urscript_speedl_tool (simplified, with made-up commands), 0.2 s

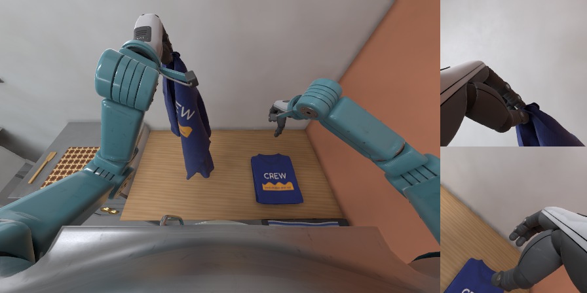R 202 403 376, 0 100 0, 0 0 100, 60, tips 15 9 125, 21 84 125, 4 84 126. L -136 168 421, 0 64 77, 17 76 -63, 0, tips 16 -32 125, 21 -46 124, 4 -47 125. Base. Head 0 55. Camera 1765, 0 82 57, 100 0 0

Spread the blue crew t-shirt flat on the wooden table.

right: speedl(in_tool([0.000, 0.000, 0.000, 0.00, 0.00, 0.00]), a=5)
right: rq_move(96)
right: set_thumb([0.000, 0.000, 0.000])
right: set_index([0.000, 0.000, 0.000])
right: set_middle([0.000, 0.000, 0.000])
left: speedl(in_tool([-0.004, 0.047, 0.028, 0.01, -0.01, -0.40]), a=5)
left: rq_move(255)
left: set_thumb([0.000, 0.000, 0.000])
left: set_index([0.000, 0.000, 0.000])
left: set_middle([0.000, 0.000, 0.000])
set_base([0.000, 0.000, 0.00])
set_head([0.00, 0.00])
